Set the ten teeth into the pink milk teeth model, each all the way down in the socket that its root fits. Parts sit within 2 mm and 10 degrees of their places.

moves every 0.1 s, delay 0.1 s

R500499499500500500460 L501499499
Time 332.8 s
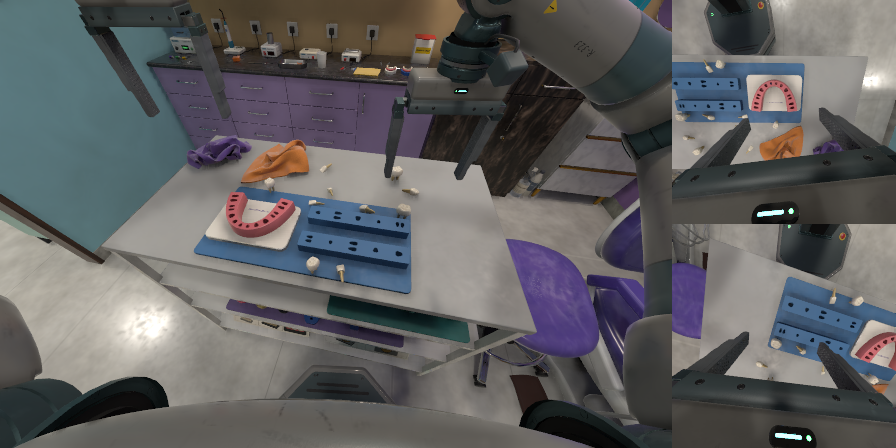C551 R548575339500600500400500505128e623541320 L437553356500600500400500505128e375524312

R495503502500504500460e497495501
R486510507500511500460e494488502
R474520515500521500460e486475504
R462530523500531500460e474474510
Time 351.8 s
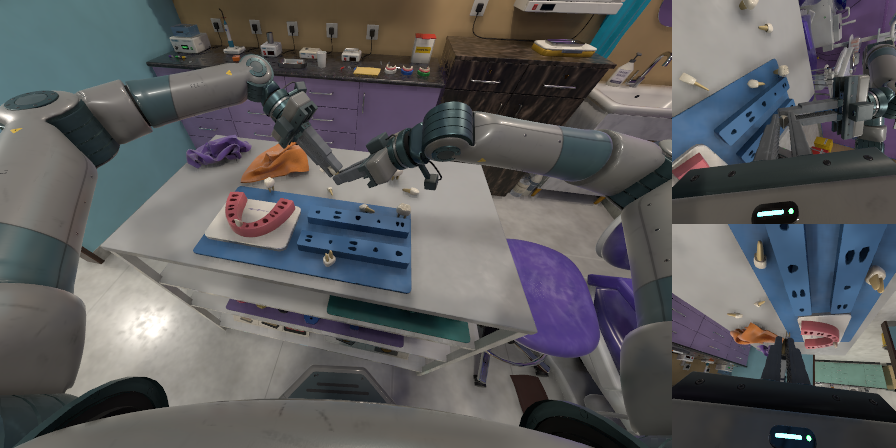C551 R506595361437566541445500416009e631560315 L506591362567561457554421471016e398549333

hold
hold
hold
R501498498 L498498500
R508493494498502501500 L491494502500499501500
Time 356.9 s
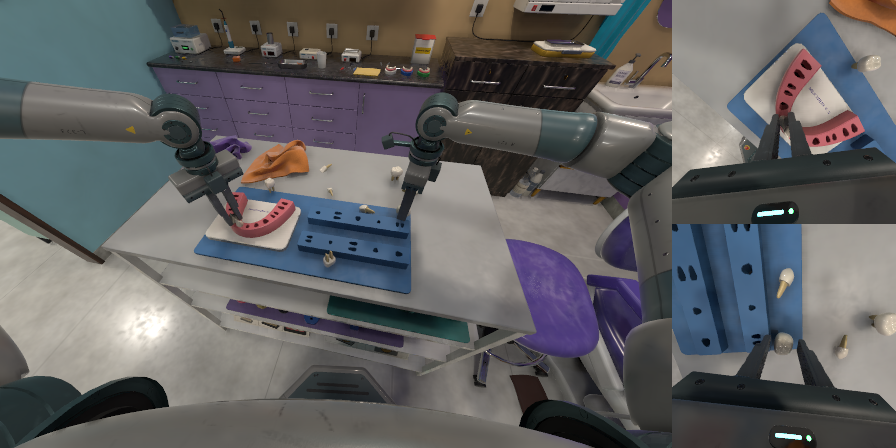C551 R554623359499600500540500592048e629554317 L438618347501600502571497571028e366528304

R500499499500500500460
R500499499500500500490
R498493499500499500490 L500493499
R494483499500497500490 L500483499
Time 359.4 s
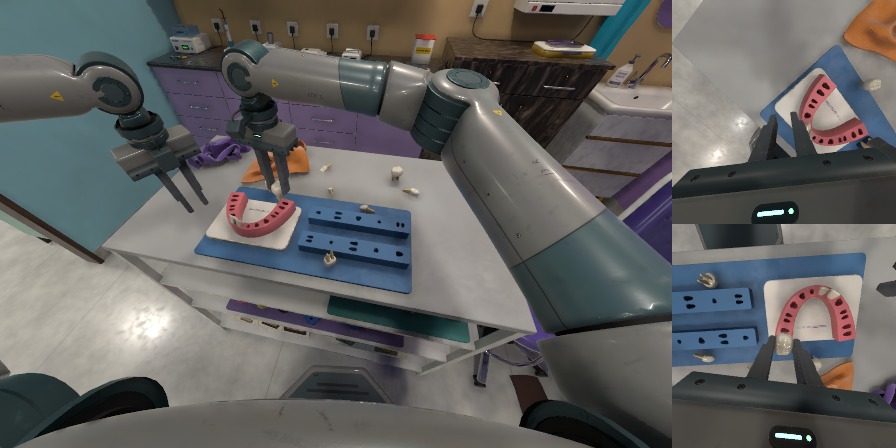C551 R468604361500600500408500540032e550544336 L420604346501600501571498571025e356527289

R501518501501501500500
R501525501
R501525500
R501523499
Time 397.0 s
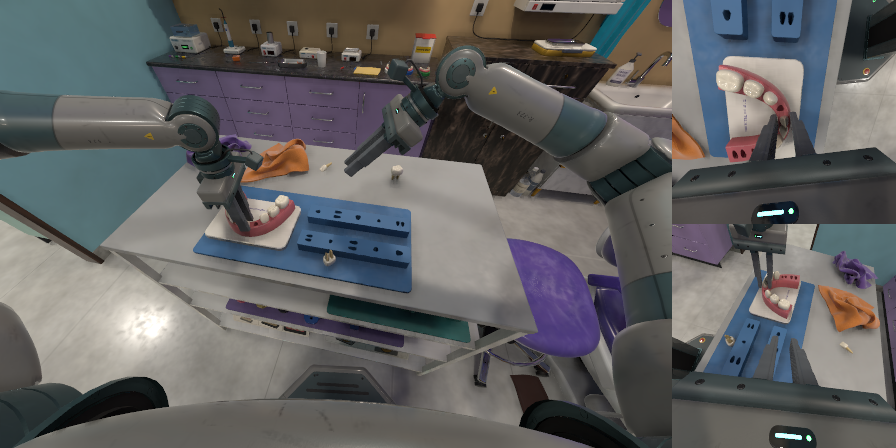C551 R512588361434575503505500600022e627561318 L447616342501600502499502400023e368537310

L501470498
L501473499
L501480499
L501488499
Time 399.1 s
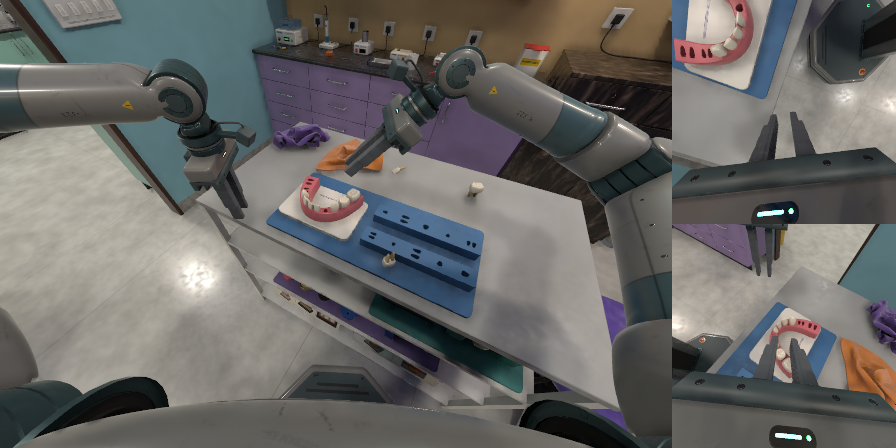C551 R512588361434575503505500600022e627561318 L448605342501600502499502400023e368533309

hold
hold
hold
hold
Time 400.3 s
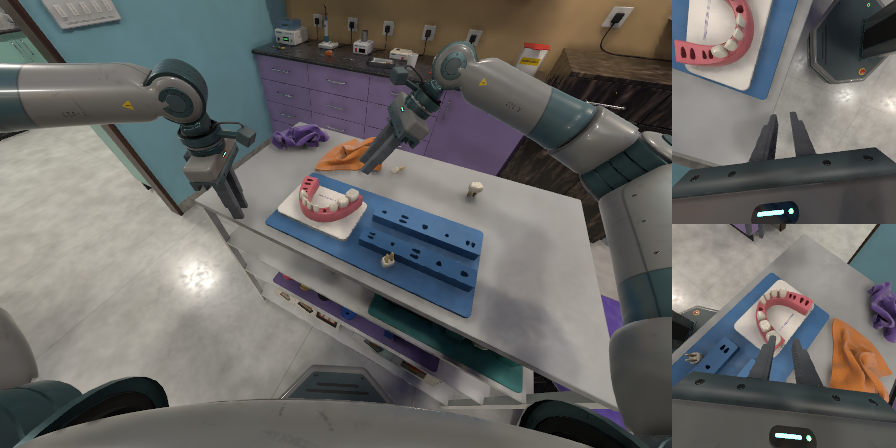C551 R525596375448585502496495600030e624560320 L447605342501600502499502400023e368533308

R550529551504490480500
R550529550504490480500
R550529551503490480500
R550528551503490480500
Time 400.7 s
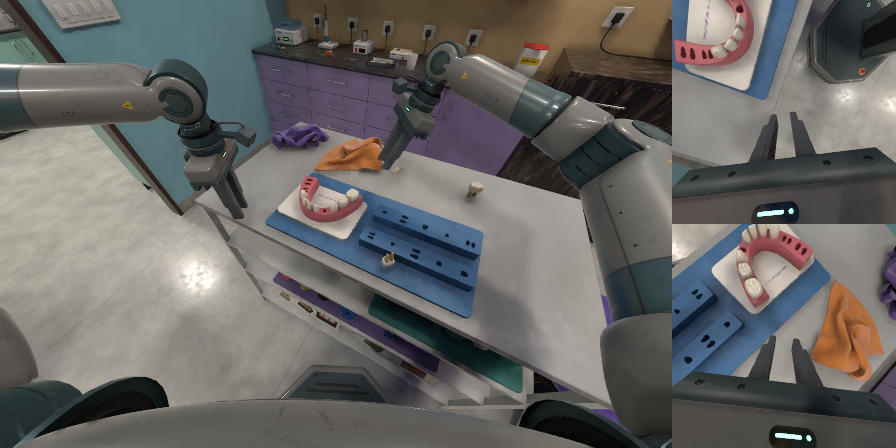C551 R545608395471596500481494598030e614556326 L447605342501600502499502400023e368533308

R549527550502490480500
R545524545502491481500
R539520539502492484500
R530515528502494487500
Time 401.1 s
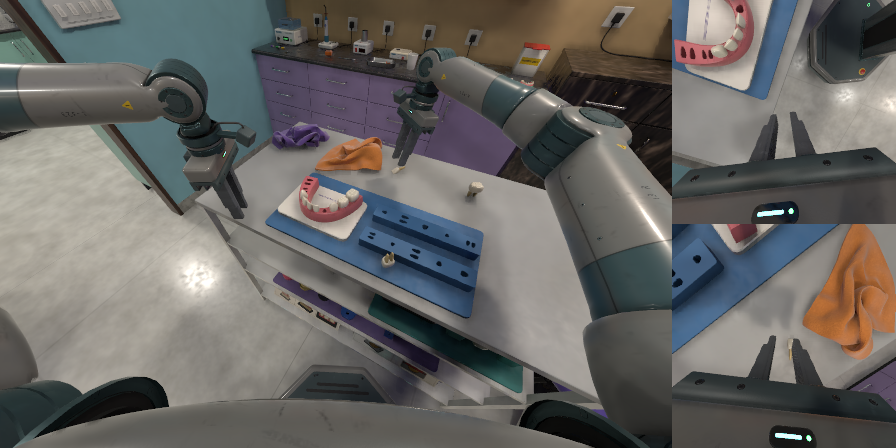C551 R561617411492600499468499595030e598555333 L447605342501600502499502400023e368533308

R521509519502495491500
R511504510
hold
hold
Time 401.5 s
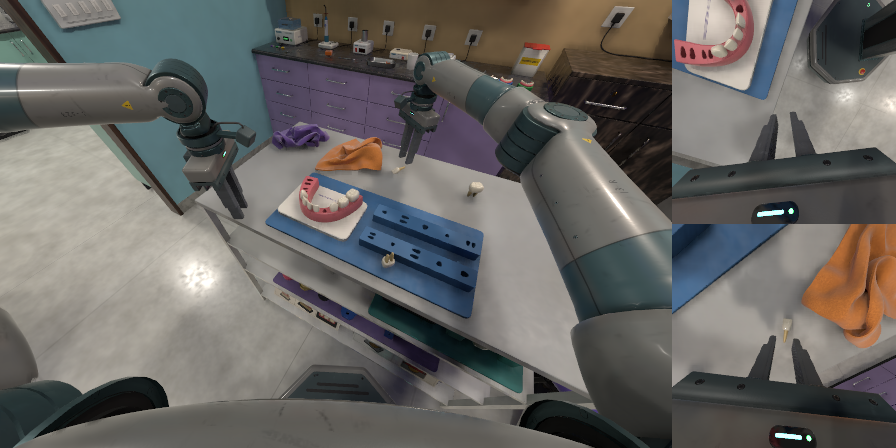C551 R566620417499600499464500593030e591554335 L447605342501600502499502400023e368533308

R501500499
hold
hold
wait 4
R498508499500497500500
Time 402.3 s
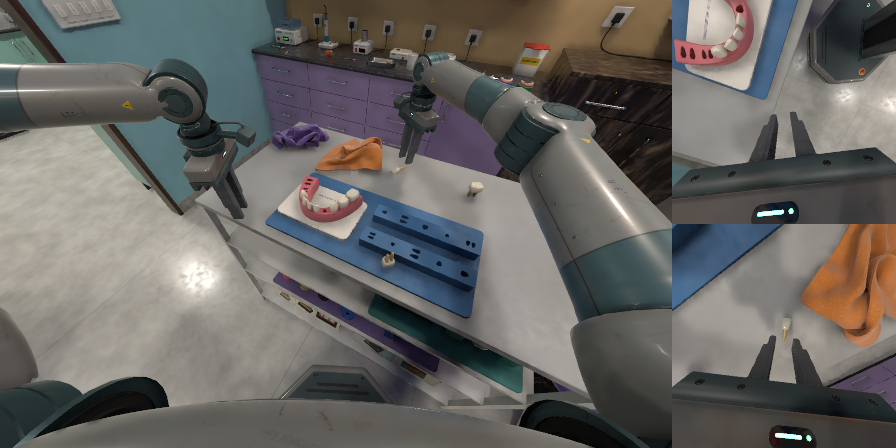C551 R566620417500600500464500593030e591555335 L447605342501600502499502400023e368533308

R496516499500493499500
R496522499
R498521499
R500519499
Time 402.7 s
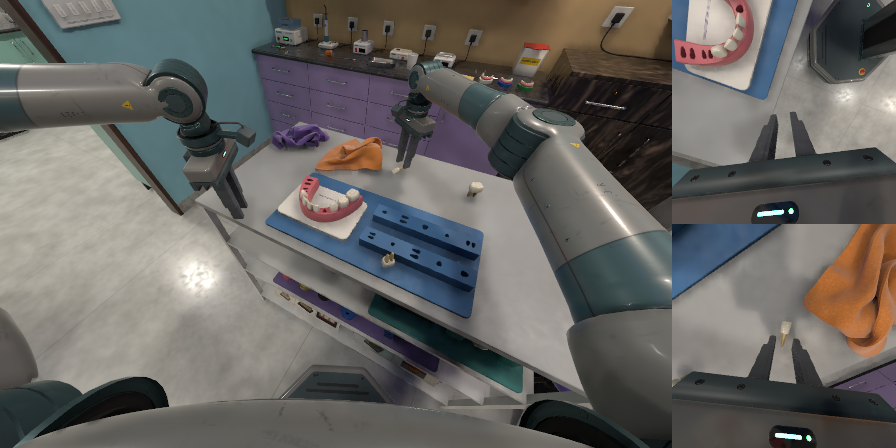C551 R565627417501600500459500591030e589558335 L447605342501600502499502400023e368533308

R500516498
R500510498
hold
hold
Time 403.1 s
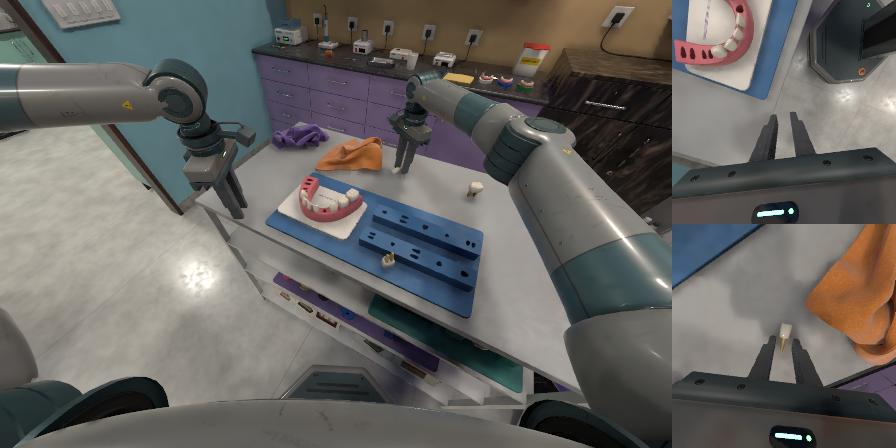C551 R565631417501600500459500591030e589560335 L447605342501600502499502400023e368533308

hold
hold
R501499498500500501470
hold
hold
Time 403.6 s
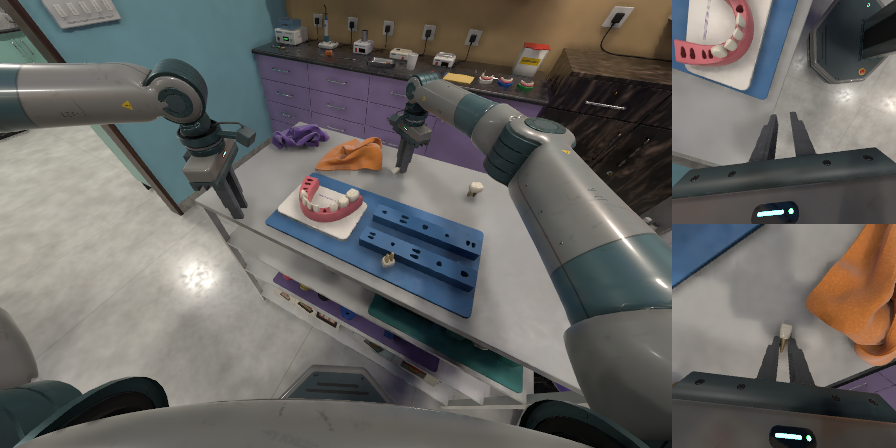C551 R565631417500600500459500591009e589561335 L447605342501600502499502400023e368533308

hold
R499493497 L506496501499497499509
R497482494501501500500 L516492506497492496500
R490473488502505502500 L529485512494486492500
R480469477503511505500 L540480517491480489500
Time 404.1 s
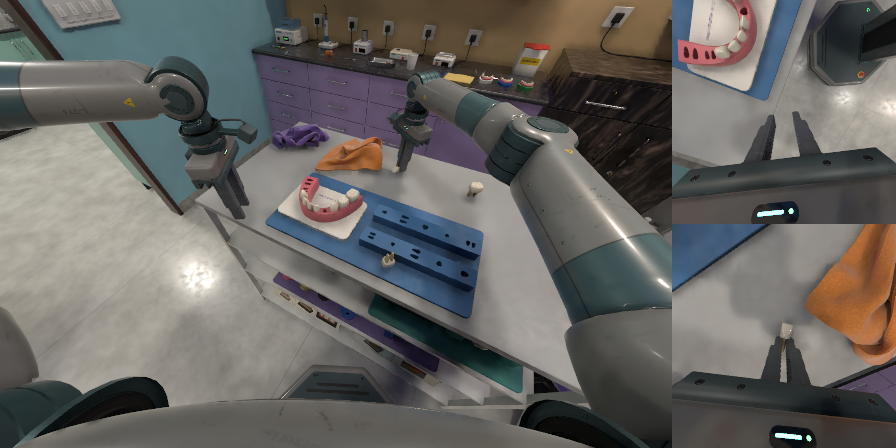C551 R564629417500600500459500591009e590560335 L449604343503600501503500400032e369532309

R470469467503516508500 L549475521488476488500
R461469457503520511500 L557472524485472487500e534494528
R455469451503524513500 L563468527482470486500e539494530
R450470446503526515500 L567467529479468486500
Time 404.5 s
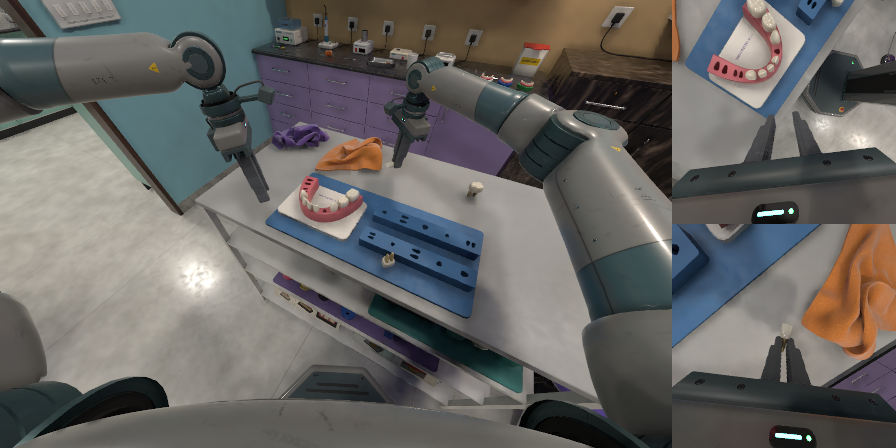C551 R552618405492599507479492597009e607556329 L468595351520597487533481407032e381530319

R447471443502527516500 L569468529477468487500
R446472443501527517500e523498489 L566472526477471489500
R445472443500526517500 L560479521479475491500
R445472443499526518500 L546489513485482494500
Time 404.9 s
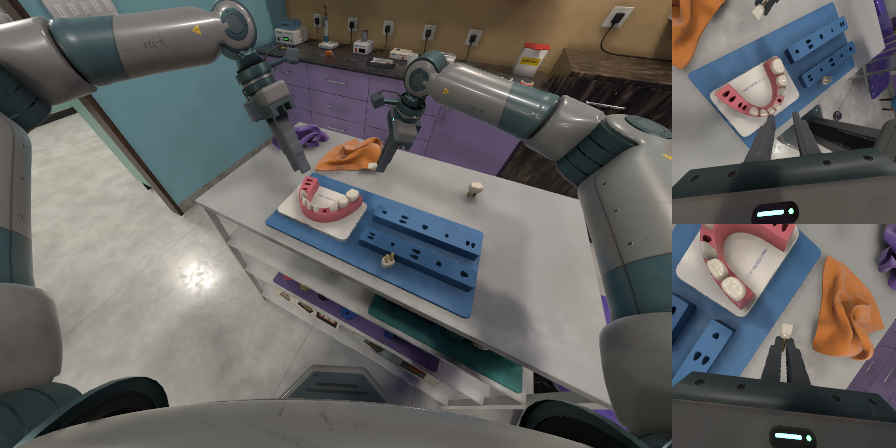C551 R534608387478596516513487598009e617555324 L491585361541587473558452434032e397531329

R445472443498525518500 L532498506491489496500
R450474447497523517500 L517501501496494498500
R456477453497520516500
R466482464497515513500
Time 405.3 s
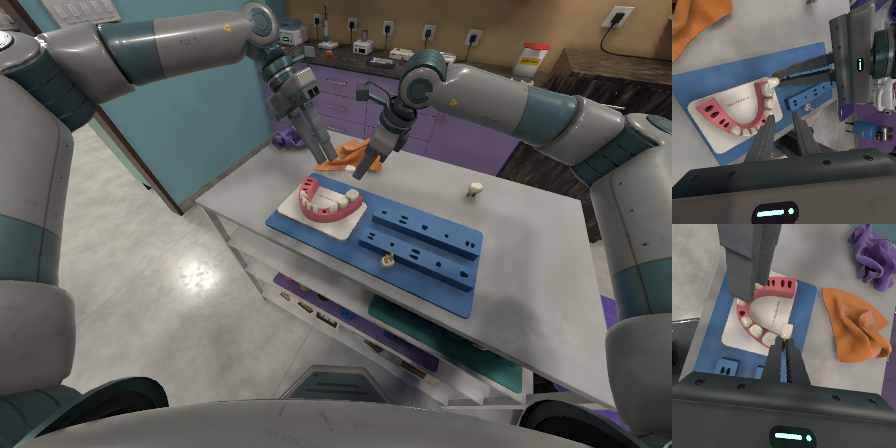C551 R516599368465591524543493590009e618554324 L502584364548582469564443449032e402533332

R476487475498511509500 L500500499
R486492486
hold
hold
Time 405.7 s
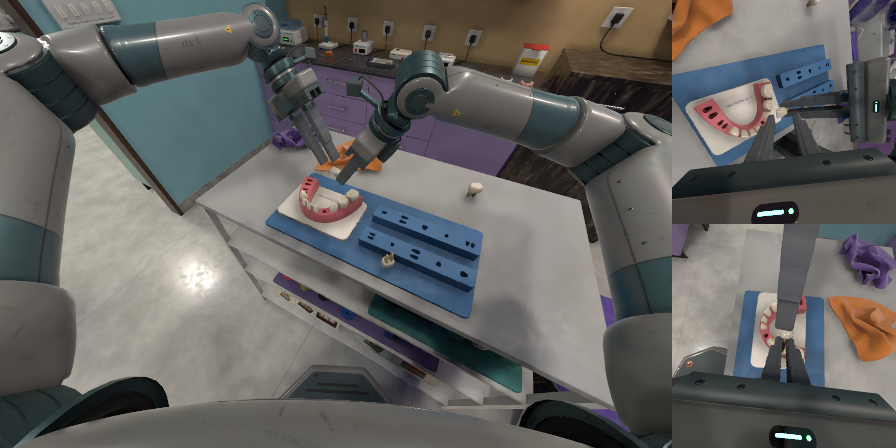C551 R508595360459587527555500584009e616554325 L502584364549582469564442449032e402533332

hold
hold
L500501499495502493500
L499503500489503486500
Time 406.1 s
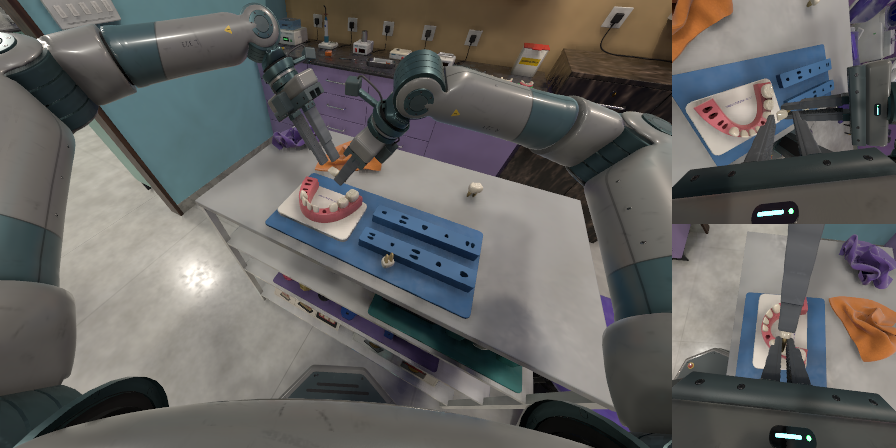C551 R508595360459587527555500584009e616554325 L502584364550580468563441449032e401534333

L497507502485504480500
L497507503483504477500
L497507502482504475500
L499506500483503476500
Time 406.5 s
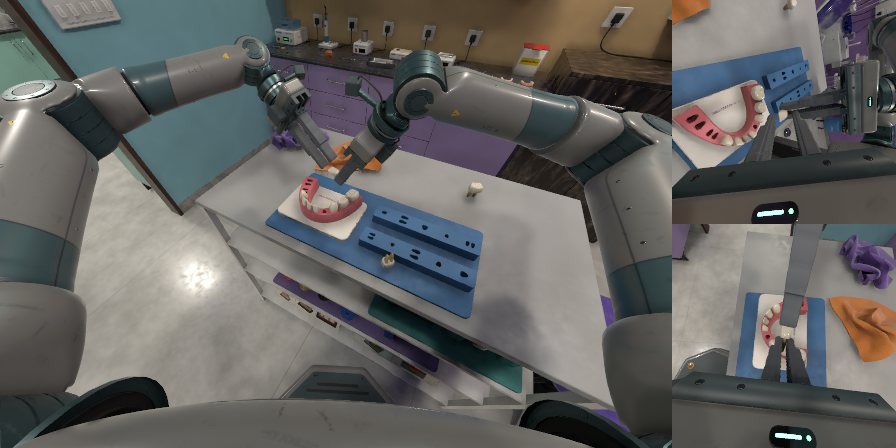C551 R508595360459587527555500584009e617554325 L501587365566557451542418461032e400551334

L506508494488502483500
L514509489
L516508487e504509501
Re500500501 L513506489e503503501
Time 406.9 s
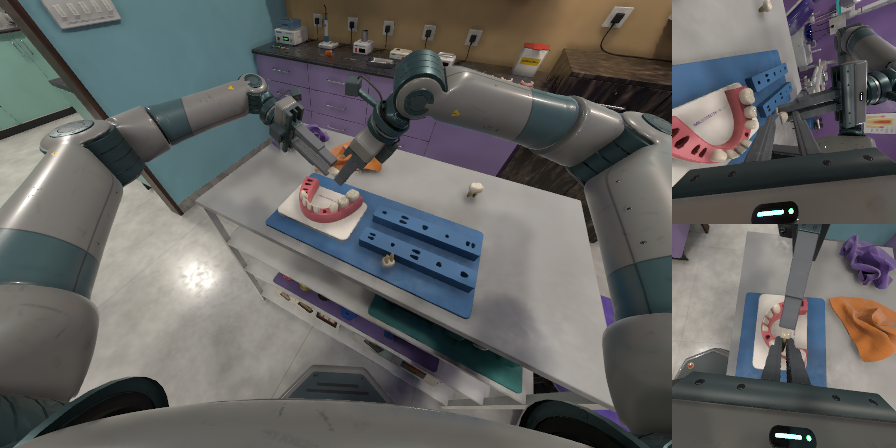C551 R508595360459587527555500584009e617554324 L504590363572541444529409470032e401561334

L507503493500500500500
L503501497500500500468
hold
hold
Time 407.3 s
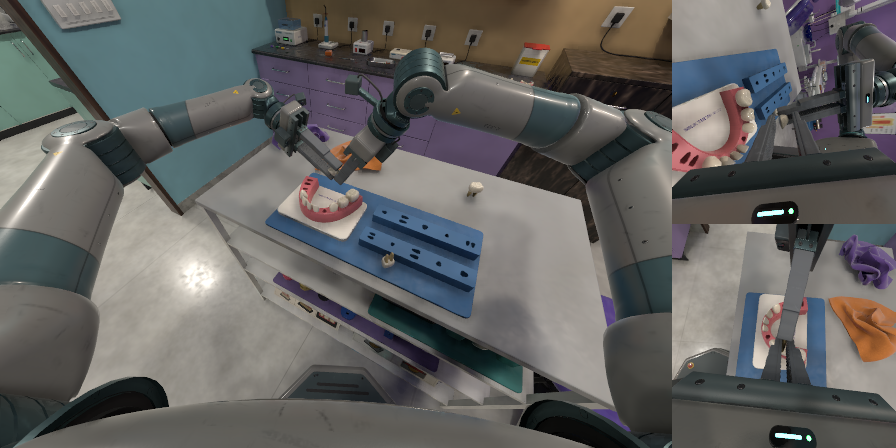C551 R508595360459587527555500584009e617553325 L506591361572541444528409470017e401561334

hold
R500499499500500500516
hold
hold
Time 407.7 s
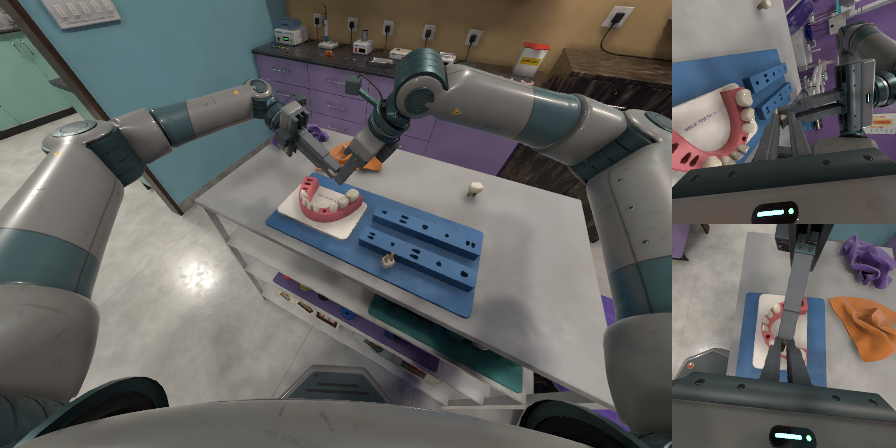C551 R508595360459587527555500584025e617553325 L506591361572541444528409470016e401561334

hold
R502498498 L499498500
R507491496 L492495504499498502500
R516485495500499499525 L486492508497496507500
R534486499500497496500 L484495508491490519500
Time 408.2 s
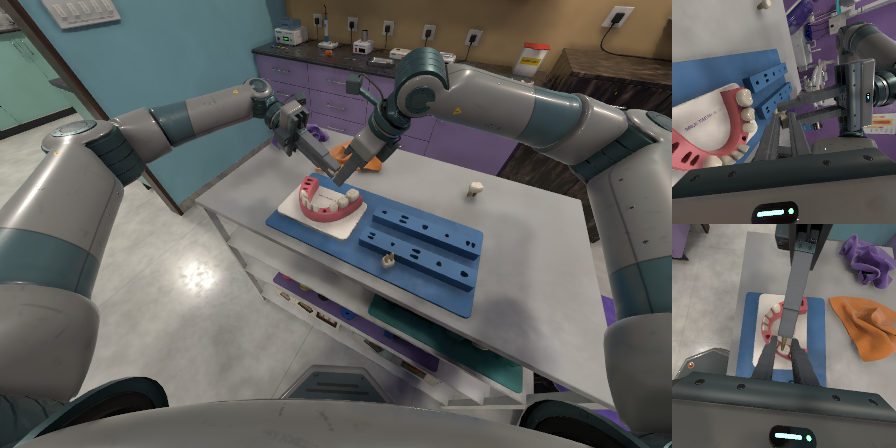C551 R508594360459587527555500584025e617553324 L505590362572541444529409470016e401561334

R552493505499495493500 L486501503486483532500
R566502511498493491500 L491507497483475541500
R573509514498491490500 L495510494483470545500e503443496
R575514515497491489500 L497512492484465546500e508440495
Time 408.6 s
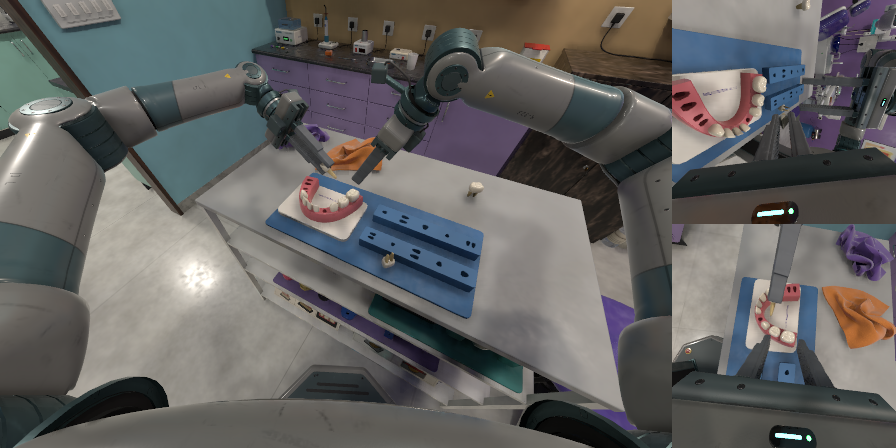C551 R527592362464591523549497587050e630551316 L500591363564559451566425496016e399544333

R576517516497491489500 L498513491485461545500e516437495
R575518517497491489500 L497513490488458542500e520436493
R575518518497490489500 L497512490491455540500
R575518517497490489500 L497511490494453538500
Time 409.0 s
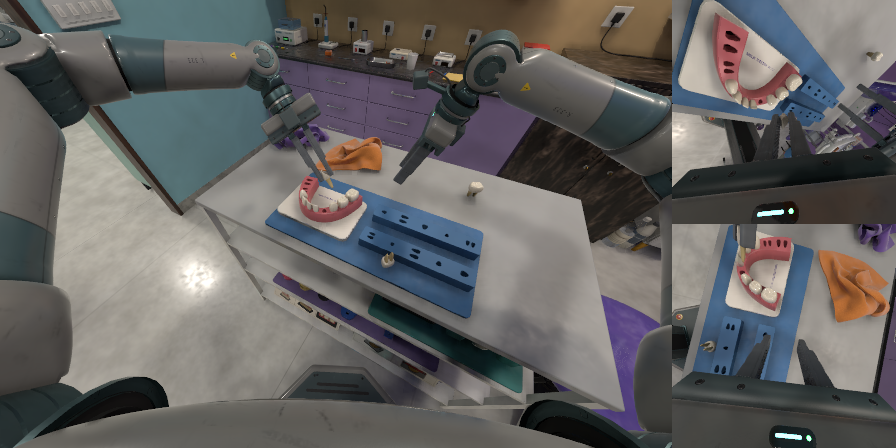C551 R553598368474595516538495592050e639553308 L499596360546582465585471543016e404522330

R574518517497490489500 L497511491497451536500
R575519518496490489500e509501491 L496511491500449533500
R575518518496490489500e505499495 L496510491503448530500
R574518518496490489500e503499497 L495508492506451526500e560449480
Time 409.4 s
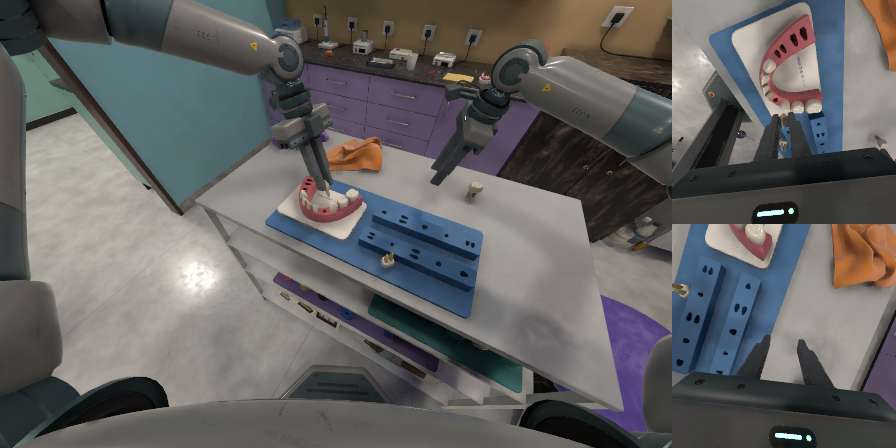C551 R576604374483598510527495596050e643554304 L499600358526595481557501582016e415504326

R573517517496490489500 L496506492507456521500e558461481
R567515516496491490500 L497504494507467515500e548472485
R558513514497492491500 L497503496505477510500
R543510511498494493500 L498501497503487505500
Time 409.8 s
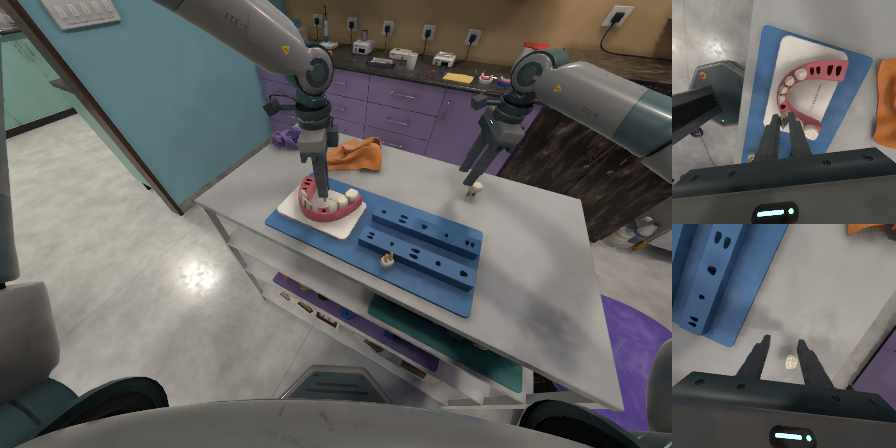C551 R605611381494600502513499599050e644554303 L497603356503600498502502600016e438485318

R529507507498496495500 L498500498
R515503504499498496500
hold
hold
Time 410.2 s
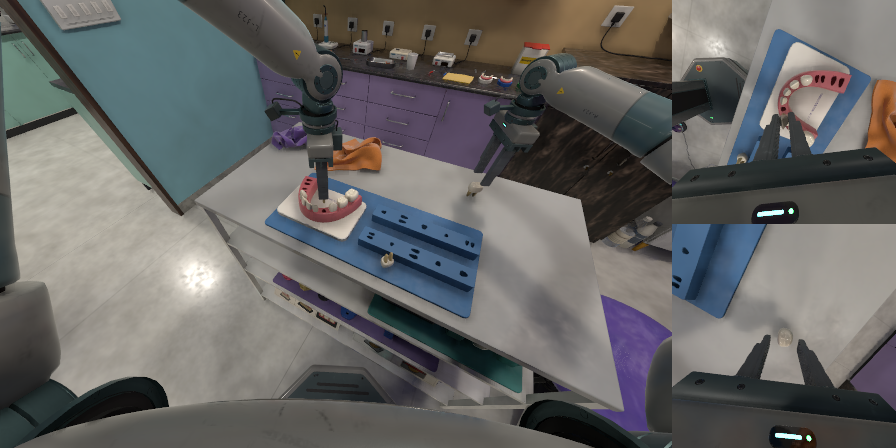C551 R615613383499600499508501600050e643554303 L497603355500600500494500600016e440484317

hold
hold
hold
R498498500
R497497500
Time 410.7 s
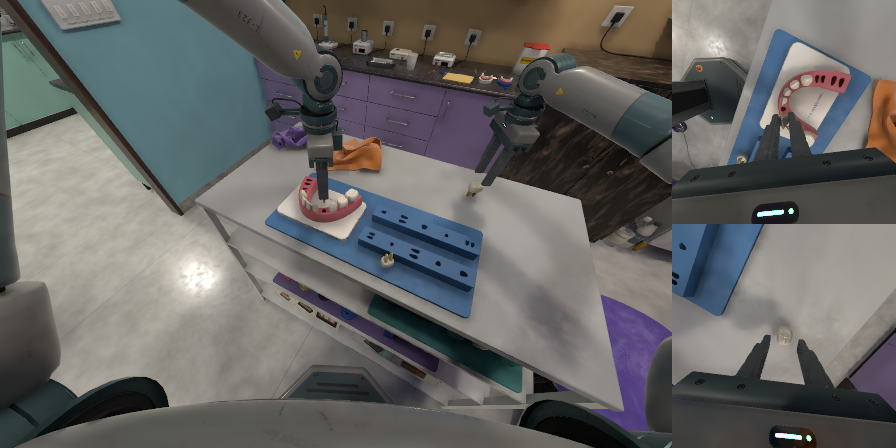C551 R615613383500600499508501600050e643554303 L497603355500600500494500600016e440484317

hold
hold
hold
R498508500501498500500 L498509498501500499500
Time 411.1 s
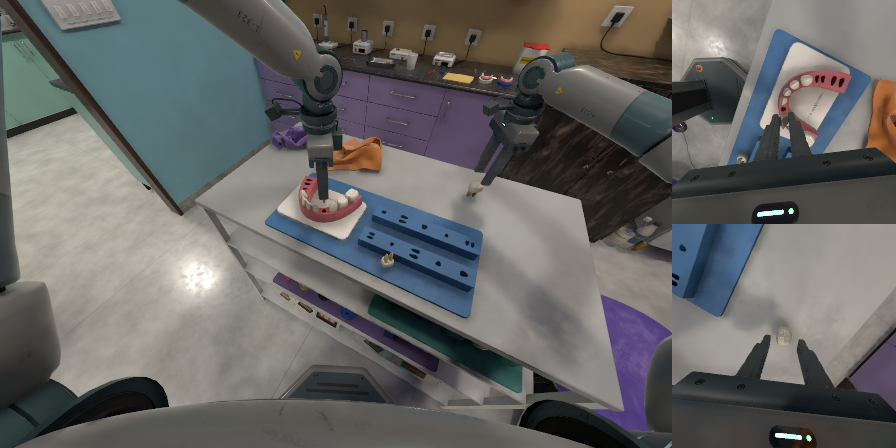C551 R615613383500600499508501600050e643554304 L497603355500600500494500600016e440484317

R498517500501496500500 L497519498501501498500
R498523500 L497525499
R498521500 L498525499501501499500
R499518499 L499522499
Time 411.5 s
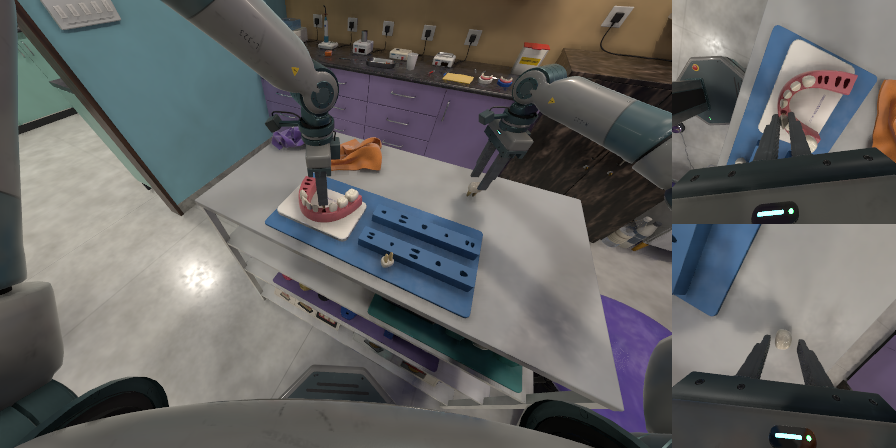C551 R614620384500600500505500600050e643557303 L497611355502600500495500600016e441487319

R499515498 L499520499
R499509498 L499515499
L499512499
L499507499
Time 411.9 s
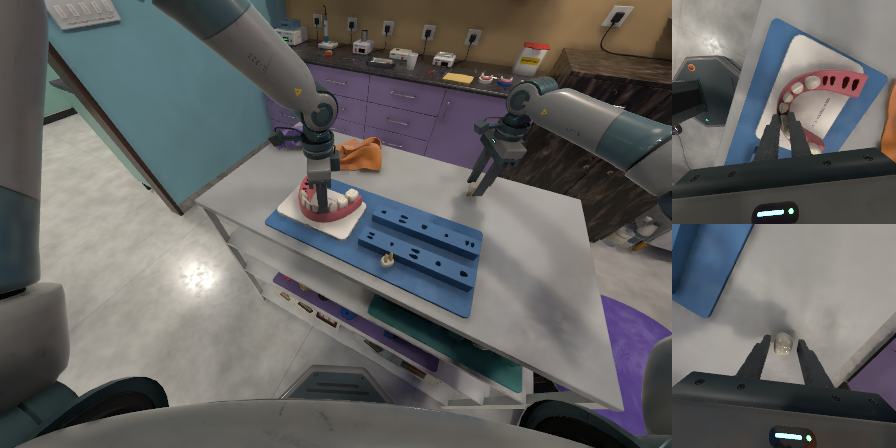C551 R614624384500600500505500600050e643559303 L496617355502600501495499600016e443489321

hold
hold
R500499499500500500460 L499500499500500500515
R500499499500500500460 L499500499500500500509
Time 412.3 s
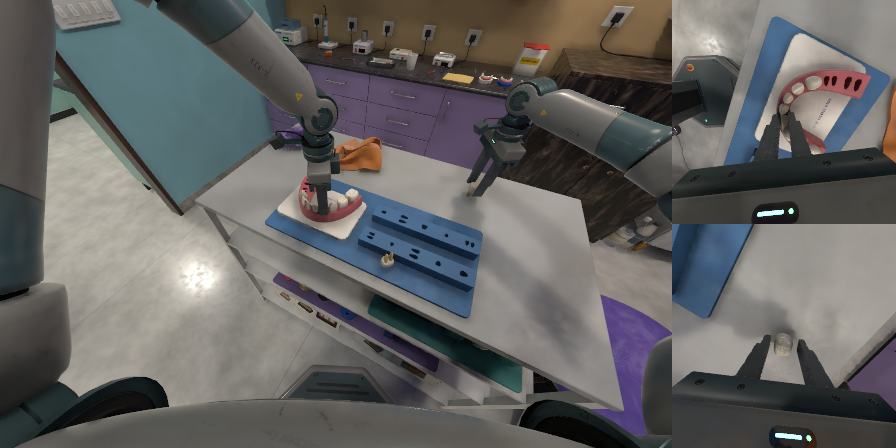C551 R614624384500600500505500600042e643559303 L497618355502600501495499600030e444490322

R499499499500500500460
R499498499500500500490
R498497499501500500490 L499497499
R495488499500502500490 L499487499
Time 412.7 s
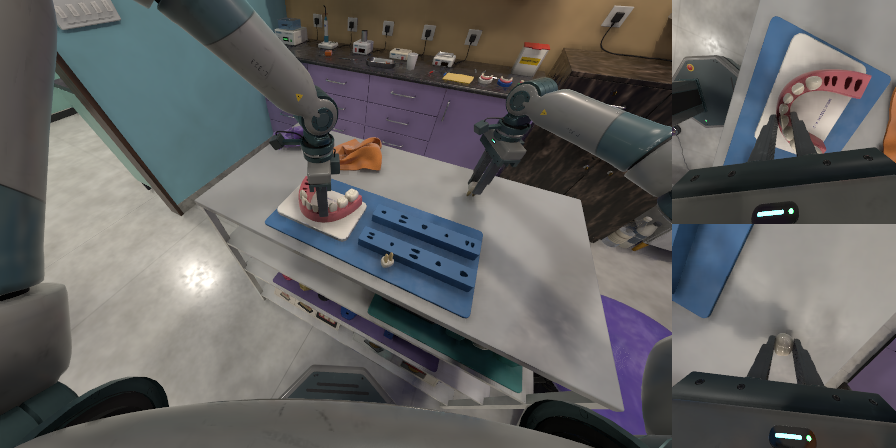C551 R614624384500600500505500600032e643559303 L497618355502600501495499600025e444490322

R487478499500505500500 L496476498
R468472500500512500500 L484468496500503500500
R447473500500520500500 L469467492500507500500
R430478500500527500500 L449472489500511500500e440493485
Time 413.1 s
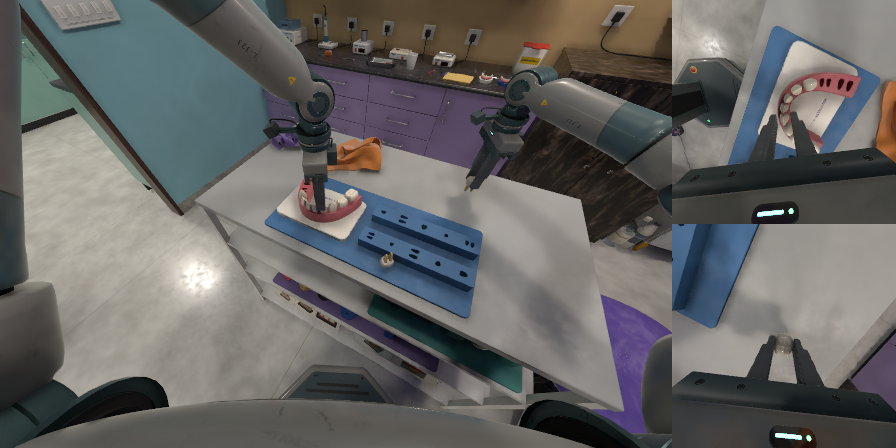C551 R608618384500600500514500599032e642557305 L493610355502600501497499600025e440486319

R421483500500530500500 L434481486499514500500e417509488
R418487500500532500500 L430489486499515501500e406526492
R417489500500533501500 L436494487500514501500e409537493
R418490499500533501500 L451496490500511501500e429536494
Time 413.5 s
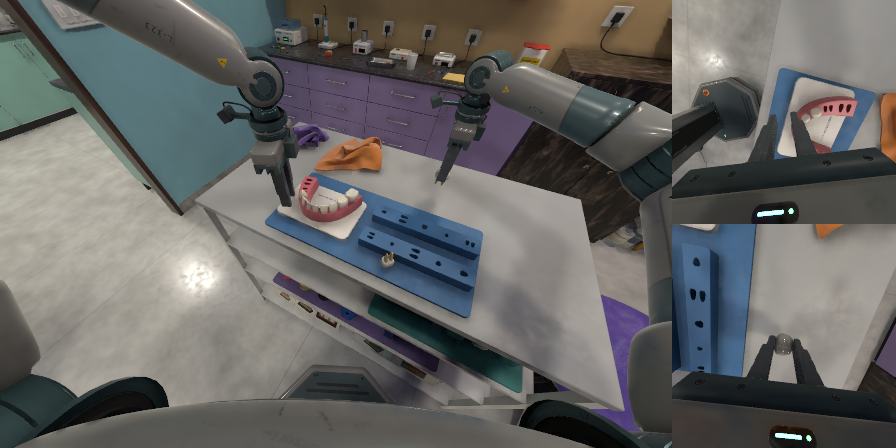C551 R578612385500600500553500585032e629554317 L470603350502600501515499599025e407490313

R419491499500533501500 L466498492500508501500e451531496
R419491499500533501500 L482499495e474520499
R419491500500533501500
R419491500500533500500 L498499499
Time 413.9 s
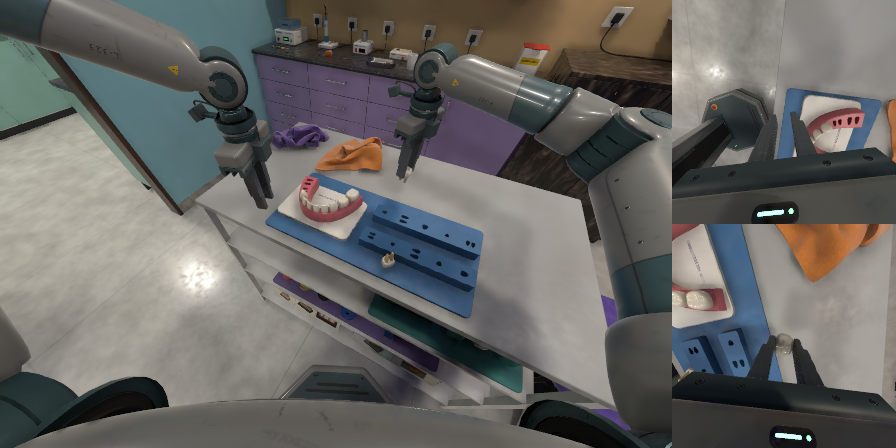C551 R549609385500600500582500557032e611552327 L461603348501600501522499597025e393498311

R418490500500533500500 L500499499
R418490499500533500500
R418491499501533501500
R418491499501533501500
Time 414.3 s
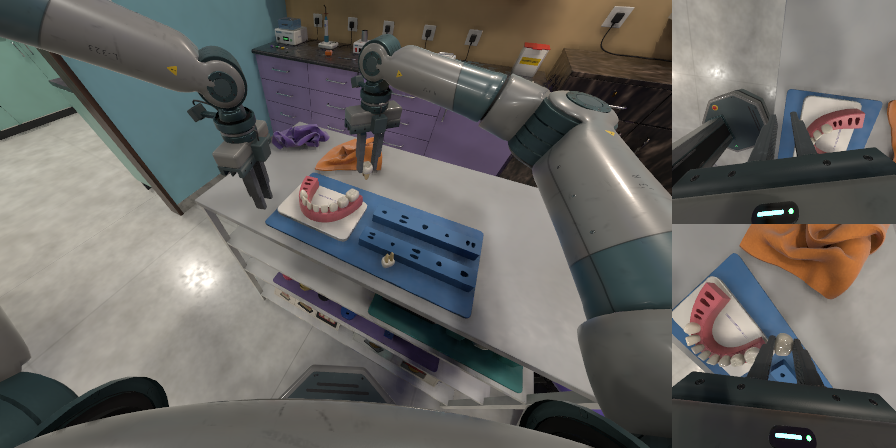C551 R520606385500600499598500520032e588550335 L461603348501600500522499597025e393498311

R420491500501532501500
R425491500500530500500
R434492500501527500500
R450494499501521500500
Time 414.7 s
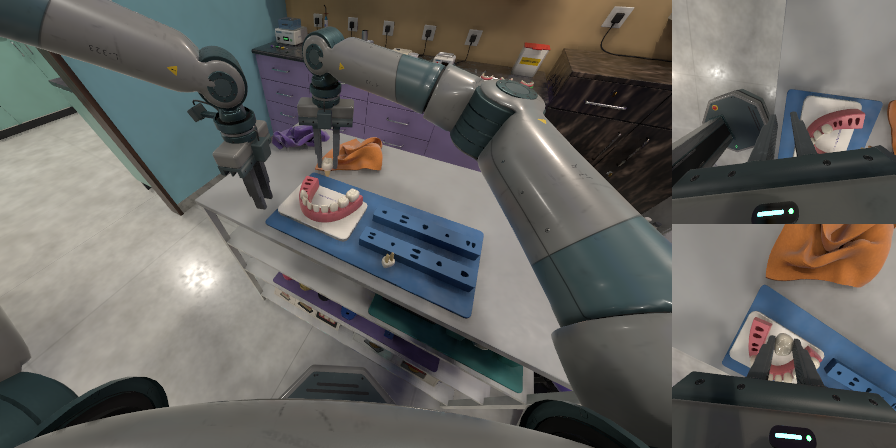C551 R494603386500600499599500483032e563547338 L461603348501600500522499597025e394497311

R467496499501514501500
R483497499501508501500
hold
hold
